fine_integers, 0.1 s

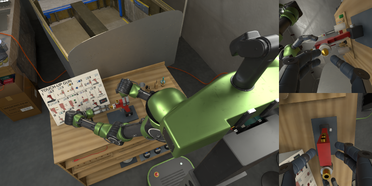R 508 271 1088, 0 0 -100, -100 2 0, 41, tips 0 -30 145, 12 29 147, -12 29 147. L 513 398 1049, -2 -100 0, 42 -1 -91, 20, tips 0 19 145, 12 -18 147, -12 -18 146. Base. Camera -181 422 2066, 57 -22 -79, -37 -93 -1
50754,27088,108761,-22021,22375,-44,4146,0,-2990,14533,1151,2861,14656,-1152,2871,14652,51335,39843,104946,4548,19842,-19892,1995,0,1919,14545,1151,-1803,14680,-1152,-1769,14625,0,0,0

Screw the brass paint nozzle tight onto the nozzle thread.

50775,27111,107929,-22006,22366,-34,4193,0,-3027,14558,1152,2842,14642,-1151,2802,14637,51355,39859,104967,4549,19843,-19891,1971,0,1904,14563,1151,-1792,14631,-1152,-1804,14635,-25,-4,5
